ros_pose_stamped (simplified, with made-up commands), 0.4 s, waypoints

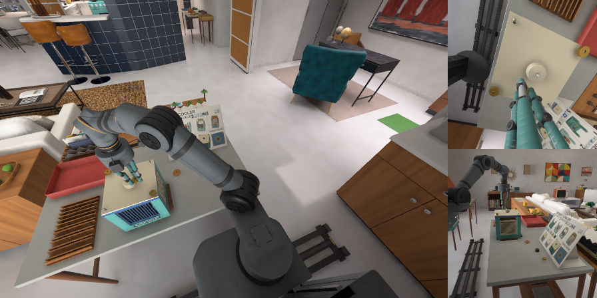R 496 351 280, -1 1 -100, 46 89 0, 25. Base. Camera 13 139 875, 62 -25 -74, -37 -93 0
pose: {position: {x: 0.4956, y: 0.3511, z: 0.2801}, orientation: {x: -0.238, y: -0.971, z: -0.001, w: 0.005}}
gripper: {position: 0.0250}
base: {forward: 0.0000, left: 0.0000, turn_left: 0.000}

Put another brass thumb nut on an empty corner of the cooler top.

pose: {position: {x: 0.4438, y: 0.4366, z: 0.2901}, orientation: {x: 0.007, y: -1.000, z: -0.006, w: 0.004}}
gripper: {position: 0.0000}
base: {forward: 0.0000, left: 0.0006, turn_left: 0.000}
